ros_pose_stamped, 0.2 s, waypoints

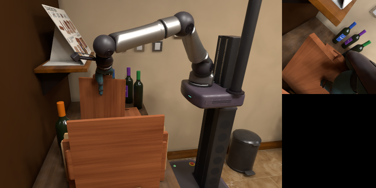R 620 179 346, -1 0 -100, 8 -100 0, 7, tips 20 37 124, 21 60 125, 5 57 125, -12 53 121, -28 56 109. Base. Camera 584 945 631, -17 -92 -37, -99 17 2
pose: {position: {x: 0.6202, y: 0.1787, z: 0.3462}, orientation: {x: 0.999, y: 0.042, z: -0.003, w: 0.000}}
gripper: {position: 0.0066}
thumb: {thumb_x: 0.0198, thumb_y: 0.0368, thumb_z: 0.1237}
index: {index_x: 0.0210, index_y: 0.0600, index_z: 0.1253}
middle: {middle_x: 0.0047, middle_y: 0.0568, middle_z: 0.1250}
ring: {ring_x: -0.0122, ring_y: 0.0534, ring_z: 0.1208}
little: {little_x: -0.0276, little_y: 0.0558, little_z: 0.1095}
base: {forward: 0.0000, left: 0.0000, turn_left: 0.000}

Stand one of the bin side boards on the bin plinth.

pose: {position: {x: 0.5558, y: 0.0917, z: 0.3709}, orientation: {x: 0.978, y: 0.209, z: -0.014, w: -0.025}}
gripper: {position: 0.0000}
thumb: {thumb_x: 0.0164, thumb_y: 0.0768, thumb_z: 0.0997}
index: {index_x: 0.0195, index_y: 0.0350, index_z: 0.1140}
middle: {middle_x: 0.0050, middle_y: 0.0453, middle_z: 0.1182}
ring: {ring_x: -0.0118, ring_y: 0.0490, ring_z: 0.1192}
little: {little_x: -0.0271, little_y: 0.0563, little_z: 0.1094}
base: {forward: 0.0002, left: 0.0002, turn_left: 0.000}
